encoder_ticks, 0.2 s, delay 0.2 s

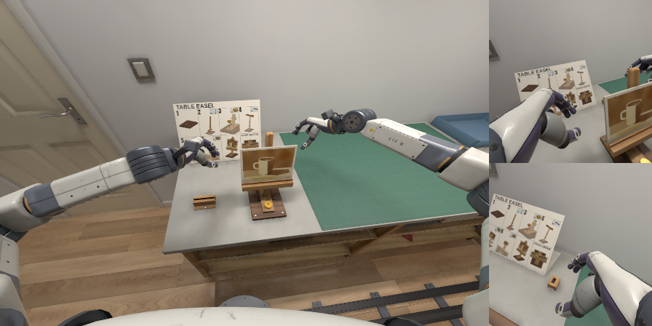R joints 81 53 -86 83 -85 36 -159, 680 -219 205, 3 45 -89, 97 19 13, 71, tips 15 4 125, 24 90 125, 6 90 125, -10 40 66, -21 39 60. L joints 58 58 -64 132 32 -59 93, 518 111 241, 24 -53 -82, -97 -10 -22, 27, tips 15 -26 124, 24 -68 125, 6 -68 125, -10 -40 67, -21 -39 60. Torso joints 720. Base. Camera 130 2 630, 69 1 -72, 2 -100 0
2968,2645,1064,2990,1077,2453,242,71,15,4,125,24,90,125,6,90,125,-10,40,66,-21,39,60,2708,2709,1317,3551,2414,1379,3102,27,15,-26,124,24,-68,125,6,-68,125,-10,-40,67,-21,-39,60,720,0,0,2048

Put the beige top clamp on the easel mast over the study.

2939,2453,1047,2756,1057,2461,222,71,15,4,124,24,90,125,6,90,125,-10,40,66,-21,39,59,2686,2723,1306,3558,2362,1376,3093,27,15,-26,124,23,-68,125,6,-68,125,-10,-40,67,-21,-39,60,720,0,0,2048
